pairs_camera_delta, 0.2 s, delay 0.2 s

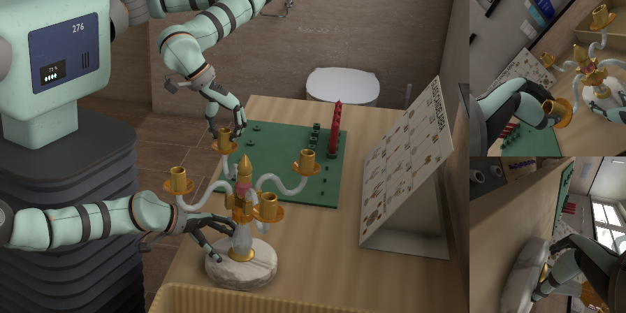R -19 190 1286, 73 68 1, 45 -49 75, 79, tips 3 -6 103, 13 87 105, 3 84 106. L -20 -45 1278, -2 89 45, -99 -7 10, 22, tips 12 -21 104, 20 -55 105, 4 -56 105. Base. Camera 818, 2 -88 -48

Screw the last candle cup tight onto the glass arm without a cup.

R: position x=+0 y=+7 z=+2 rotation rx=-0.1 ry=-0.1 rz=+0.7 grip=-15 thumb thumb_x=+10 thumb_y=+3 thumb_z=+2 index index_x=+5 index_y=-4 index_z=+2 middle middle_x=+0 middle_y=+0 middle_z=+0 | L: position x=+0 y=+2 z=+0 rotation rx=-0.4 ry=+23.4 rz=+12.0 grip=-15 thumb thumb_x=+1 thumb_y=-18 thumb_z=-6 index index_x=-1 index_y=+8 index_z=-2 middle middle_x=+1 middle_y=+9 middle_z=-4 | base forward=+0 left=+0 turn_left=+0.0
